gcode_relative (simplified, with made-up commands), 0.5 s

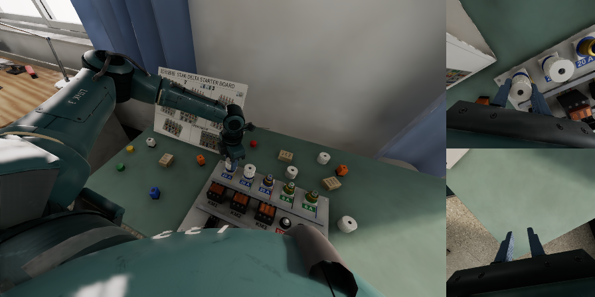R 299 -449 171, 0 1 -100, 94 -35 0, 29. L 464 170 59, 0 0 -100, -66 -75 0, 38. Base. Head 25 47. Camera 101 33 551, 62 29 -73, 42 -91 0

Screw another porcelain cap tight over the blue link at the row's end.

T2 G91 G1 X0.0 Y0.0 Z0.0 A-0.2 B-0.1 C0.9 S48.5
